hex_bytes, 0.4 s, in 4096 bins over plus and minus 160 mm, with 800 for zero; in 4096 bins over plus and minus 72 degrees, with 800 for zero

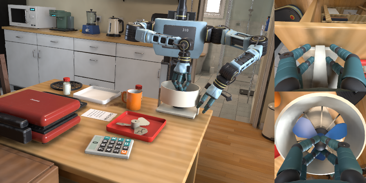R 247 365 1255, -1 100 0, 81 0 58, 0, tips 19 -7 129, 19 7 130, -19 8 130, -19 -7 131. L 361 447 1209, -41 90 17, -38 0 -93, 45, tips 18 31 131, 19 -31 131, -19 -22 131, -19 21 130. Base. Camera 498, 2 30 95, 100 -6 0

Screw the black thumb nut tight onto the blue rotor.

7FC80C8008017FDDA0FFF7FA80D7FB800800800800800800800800800800800800800800800991800800800800800800800800800800800800800800800
